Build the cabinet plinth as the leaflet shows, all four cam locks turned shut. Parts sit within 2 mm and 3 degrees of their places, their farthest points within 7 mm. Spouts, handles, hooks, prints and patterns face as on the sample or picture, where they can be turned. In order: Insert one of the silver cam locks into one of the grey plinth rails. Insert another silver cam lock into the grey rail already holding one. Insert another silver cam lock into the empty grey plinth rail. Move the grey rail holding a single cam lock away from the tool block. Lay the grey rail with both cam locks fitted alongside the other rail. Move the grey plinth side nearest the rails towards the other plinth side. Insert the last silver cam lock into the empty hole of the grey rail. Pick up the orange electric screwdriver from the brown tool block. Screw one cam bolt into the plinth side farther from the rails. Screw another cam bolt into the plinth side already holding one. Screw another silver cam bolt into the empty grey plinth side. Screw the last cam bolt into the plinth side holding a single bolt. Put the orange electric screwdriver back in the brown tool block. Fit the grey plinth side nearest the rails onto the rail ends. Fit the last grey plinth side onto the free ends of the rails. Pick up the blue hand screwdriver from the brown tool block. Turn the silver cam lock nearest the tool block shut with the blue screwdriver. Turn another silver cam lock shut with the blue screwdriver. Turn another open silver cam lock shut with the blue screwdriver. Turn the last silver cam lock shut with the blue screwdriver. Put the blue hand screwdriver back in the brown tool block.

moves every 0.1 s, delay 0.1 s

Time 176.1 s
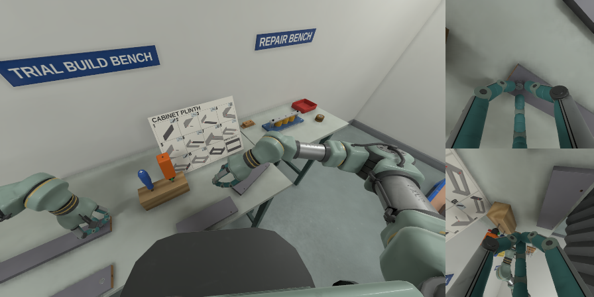C545 R497619326430571495503496400000t500494646i507506647m494506647e607575311 L389643296500600500506500400019t500518647i515491646m485491646e358554241

Lt500495500i496502500m504502500
Lt500495500i496503500m504503500
Lt500495500i496503500m504503500
Lt500495500i496503500m504503500
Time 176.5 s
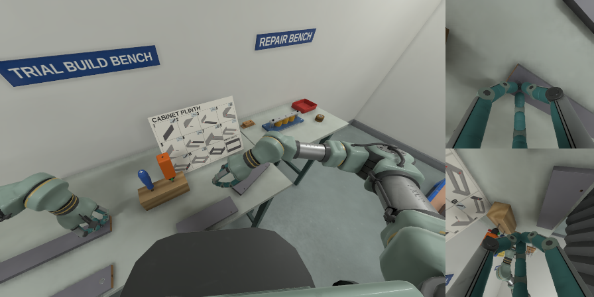C545 R497619326430571495503496400000t500494646i507506647m494506647e607575311 L389643297500600500506500400008t500511647i510494647m489494647e358554241

Lt500495500i495502500m505502500
Lt500495500i495502500m505502500
L501500499t500499499i498501499m502501499
L501503499t500495498i494504497m506504497
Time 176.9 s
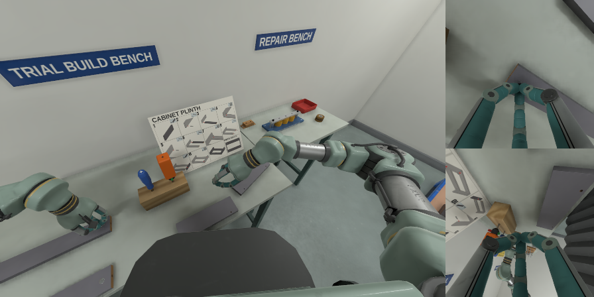C545 R497619326430571495503496400000t500494646i507506647m494506647e607575311 L389643297500600500505500400000t500507648i507495648m493495648e358554241

L501506499t500494497i494504496m506504496
L501507499t500494498m506504497
L501507499
L501506499
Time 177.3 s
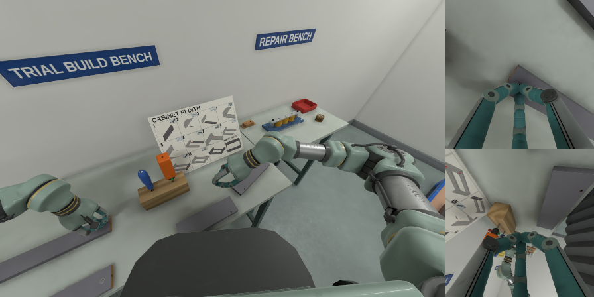C545 R497619327430571495503496400000t500494646i507506647m494506647e606575311 L389646297500600500506500400000t500507647i506496647m493496647e358554242

L501504499
hold
L500498499t500493496i491505495m509505495
L500491499
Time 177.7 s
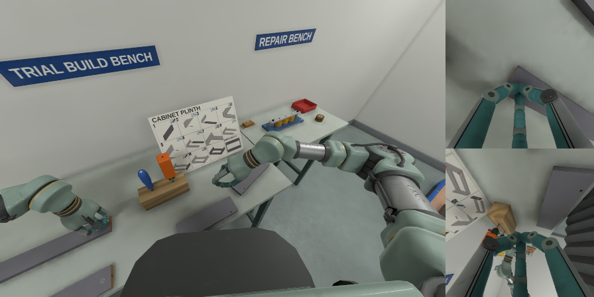C545 R497619327430571495503496400000t500494646i507506647m494506647e606575311 L388646297500600500505500400000t500506647i506496647m493496647e358554242

L500483499
L501476499
L502478499t500493497
L502485499
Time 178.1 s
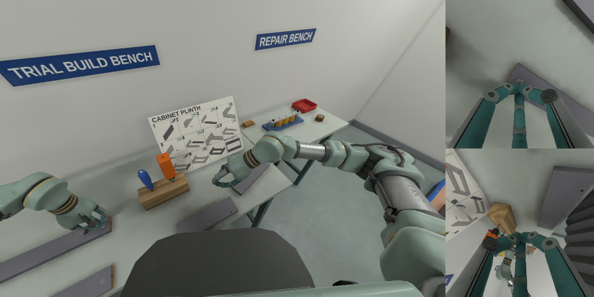C545 R497619326430571495503496400000t500494646i507506647m494506647e607575311 L389642297500600500506500400000t500506647i506496647m494496647e358554240

hold
hold
hold
Lt500496498i494504497m506504497
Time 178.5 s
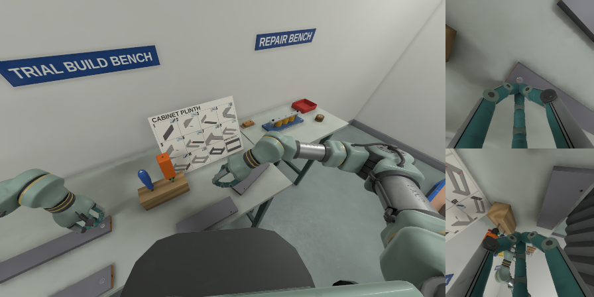C545 R497619327430571495503496400000t500494646i507506647m494506647e607575311 L389639297500600500506500400000t500506647i506496647m494496647e357554239

hold
hold
Re498506499 Li495504497m505504497
Re498517495 Lm505503497
Re496528492
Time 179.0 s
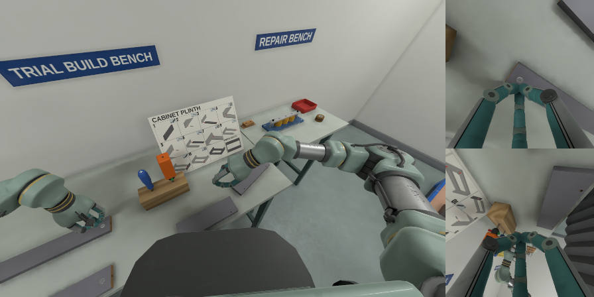C545 R497619326430571495503496400000t500494646i507506647m494506647e606577310 L389639297500600500505500400000t500506647i507496647m493496647e357554239

Re494534490 Li495503497
Re492536489
Re490537489
Re488536488
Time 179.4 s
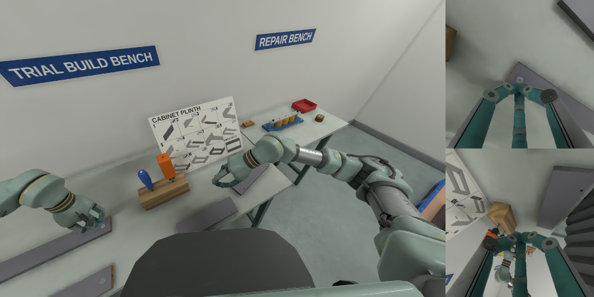C545 R497619327430571495503496400000t500494646i507506647m494506647e604588307 L389640297500600500505500400000t500506647i507496647m493496647e357554239

Re486536488
Re485534488
hold
hold
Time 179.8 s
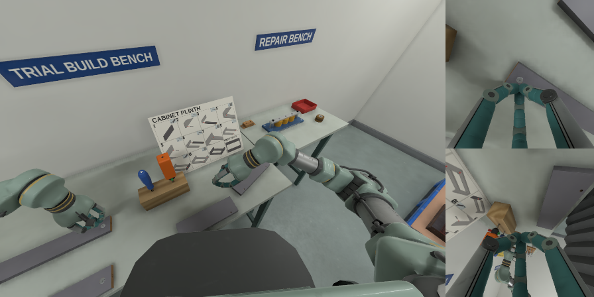C545 R497619327429571495503496400000t500494646i507506647m494506647e600598303 L389640297500600500505500400000t500506647i507496647m493496647e358554239

hold
Lt500496498i495503497
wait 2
R496493502504494502500t500500499i498499499m502499499 L502497503503500501500
R489487505508488503500t500485501i512507501m488507501 L504495508506501502500t500496497
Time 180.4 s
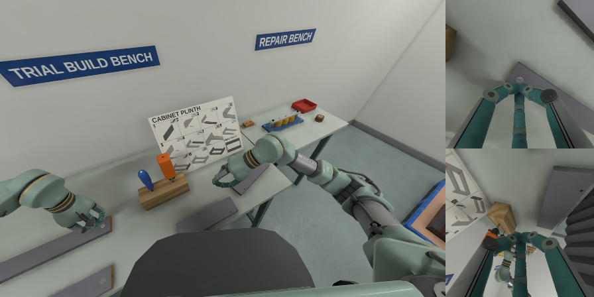C545 R497619327430571495503496400000t500494646i507506647m494506647e600599303 L389640297500600500505500400000t500507647i507496647m493496647e358554239

R478477511515477506500t500469501i527515501m474516501e476488522 L505494513509501503500
R467469515521467507500t500467500i530517500m470517500e466481531 L505493517512501503500
R458463517528458508500t500475499 L506492523515500503500t500496498
R452460517533452508500i512506499 L507490527519500503500m505502497
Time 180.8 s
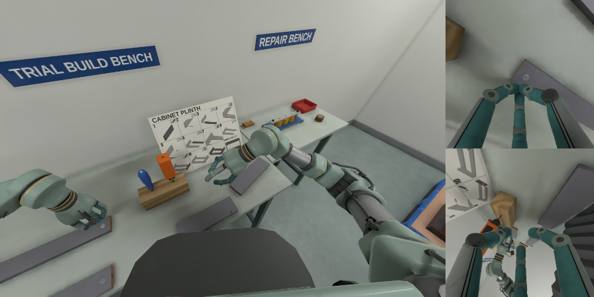C545 R491614329428568489523510403045t500469648i526516648m475517648e594596308 L389638301498600508504508400000t500507647i507496647m493496647e357554240

R450461516537450508500m495502499 L509488532522501503500
R450463514539449507500 L510487535524502502500t500496498
R453467511539449505500m499499500 L510486537525502501500
R456471508539448503500 L510485539525502499500i495502497
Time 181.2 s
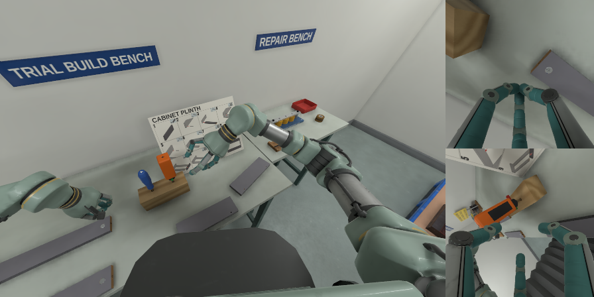C545 R476602334431569477565544438071t500457646i538522647m463523647e578583321 L392635311494595530503530405000t500507647i507496647m493496647e358554239

R460475506538448500500i500499500m500499500 L510483541525502497500
R463478504537448499500 L510482542523502495500
R467481503535449497500 L509481542520502494500e501499513
R471484501533449495500 L509481541518501494500e502497517
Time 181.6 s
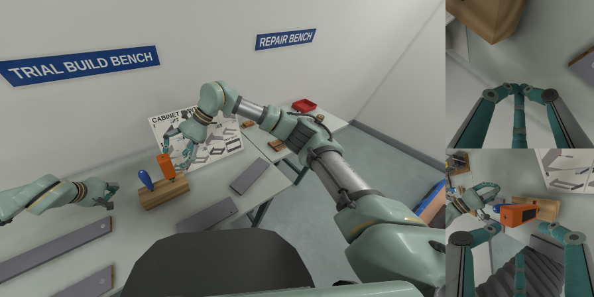C545 R462594337445579472581558504071t500457646i538522647m462522647e558564328 L394631325497584554502554416000t500507647i507495647m493496647e358555240

R476487500531448493500 L509480539514501494500
R480489498530448491500 L509481537511501495500
R484492497528448489500 L508483532507501496500
R488494496526450487500 L507485526505501497500
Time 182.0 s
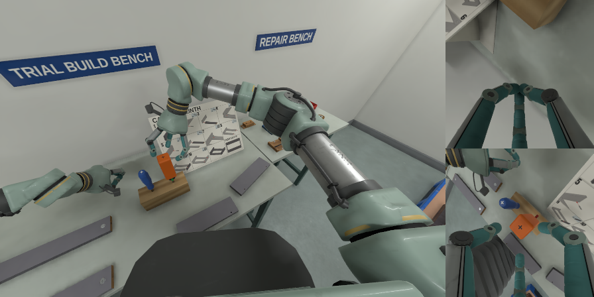C545 R454590338467591476564540565071t500457646i538522647m462522647e540546327 L397625338503574567506567426000t500507647i507495647m493495647e359554245

R492497495523453486500 L506488520503500497500
R495498495520457485500 L505489516
R498499495516466487500 L504492510
R500499496511475490500 L503495505
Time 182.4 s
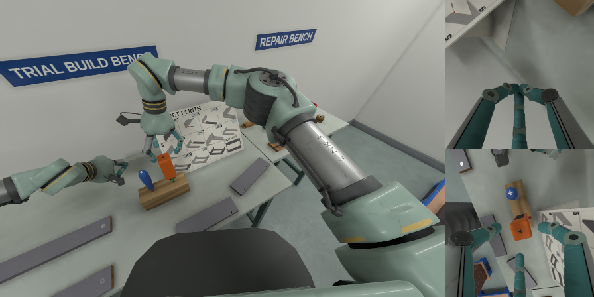C545 R451590337493599493518509598071t500457646i538522647m462522647e522532320 L399621347506571571508570429000t500507647i507495647m493495647e360553251

R501499498507485494500
R501499498
hold
hold
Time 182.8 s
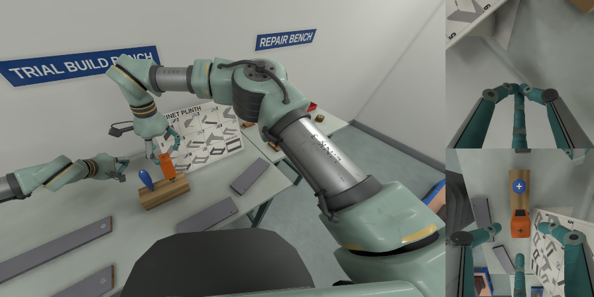C545 R451590337500600500501500600071t500457646i538522647m462522647e519529318 L400620348506570571508570429000t500507647i507495647m493495647e360553251

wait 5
R502499499
L501499498
hold
hold
hold
R501507499500499500500e498512501
R501516499500497501500e499516503
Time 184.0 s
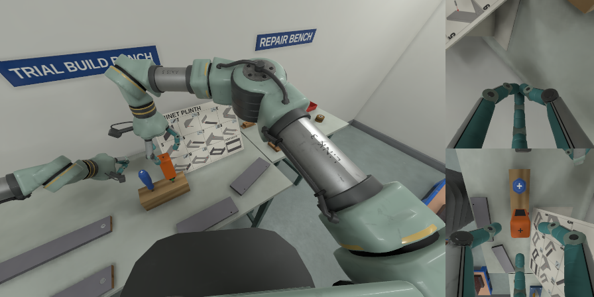C545 R451590337500600500501500600071t500457646i538522647m462522647e519529318 L399620348506570571508570429000t500507647i507495647m493495647e360553251

R501527499e498524505
R502534499500497500500
R502539499
R502541498
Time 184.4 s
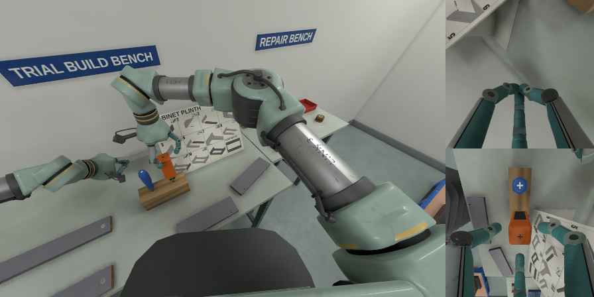C545 R451599337500600500498500600071t500457646i538522647m462522647e519537320 L399620348506571571508570429000t500507647i507495647m493495647e360553251

R501542498
R501541498
R501534499
R502527499
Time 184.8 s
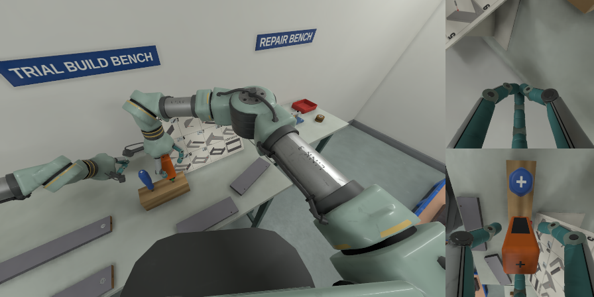C545 R451611337500600500498500600071t500457646i538522647m462522647e519544321 L399620348506570571508570429000t500507647i507495647m493495647e360553251

R502519499
R502513498
R501507498
R501503498
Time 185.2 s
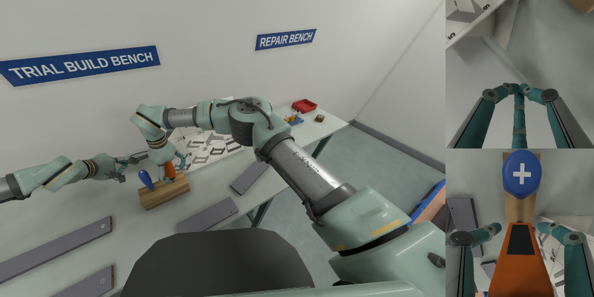C545 R451619337500600500498500600071t500457646i538522647m462522647e519549321 L399620348506571571508570429000t500507647i507495647m493495647e360553251

hold
Rt500504500i496498500m504498500
Rt500505500i495497500m504497500
Rm504497500
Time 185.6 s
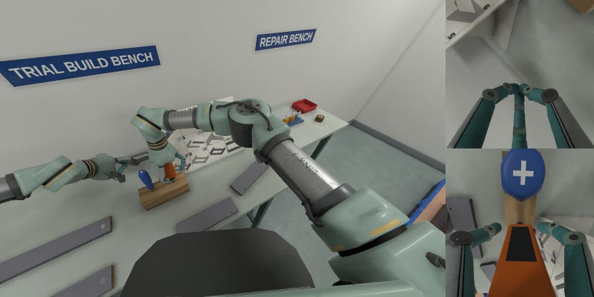C545 R451620337500600500498500600070t500457646i537521647m463522647e519550321 L399620348506570571508570429000t500507647i507495647m493495647e360553251

Rt500505500i495497500m504497500
Rt500505500i495497500m505497500
Ri495497500
Rt500505500i495497500m505497500
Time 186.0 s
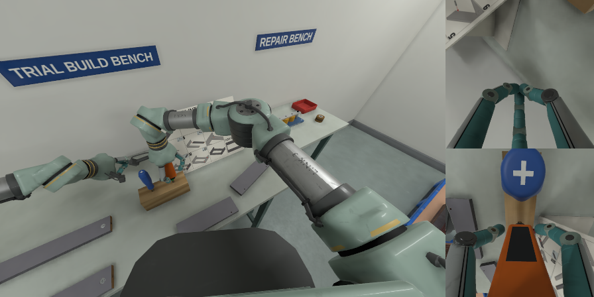C545 R451620337500600500498500600055t500464646i531518647m469518647e519549321 L399620348506571571508570429000t500507647i507495647m493495647e360553251

Rt500504500i495497500m505497500
Rt500504500i499499499m505497500
Rt500502500m505497500
Rt500499500m505497500
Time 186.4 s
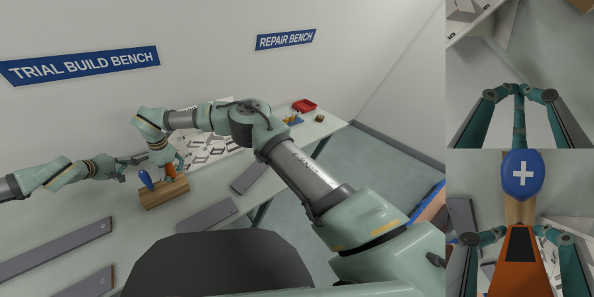C545 R451620337500600500498500600047t500468647i528516647m473515647e519549321 L399620348506571571508570429000t500507647i507495647m493495647e360553251

Rm505497500
Rm505497500
Rm505497500 Lt500496498
Rt500506499i492496498m508495497
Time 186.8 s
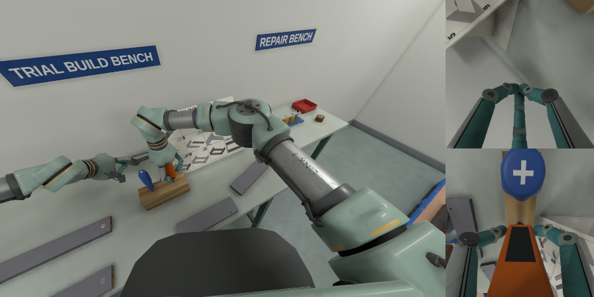C545 R451620337500600500498500600044t500467647i529516646m478512647e519550321 L399620348506571571508570429000t500507647i507495647m493495647e360553251

Rt500521493i475486489m524486486
Rt500532485i462478476m535480472
Rt500534481i460476471m538478466
Rm538479467
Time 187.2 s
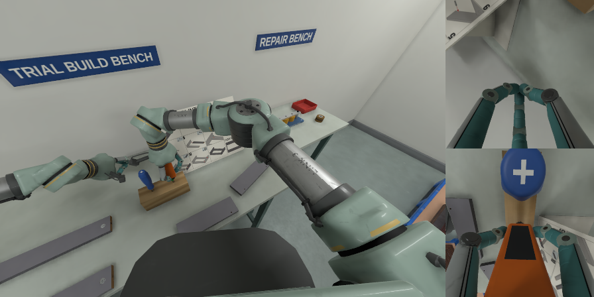C545 R451620337500600500498500600037t500470646i525516646m482510646e519550321 L399620348506571571508570429000t500507647i507495647m493495647e360553251

Rm537479468
hold
Rt500532483
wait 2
R501490499
R501481499
R501471499
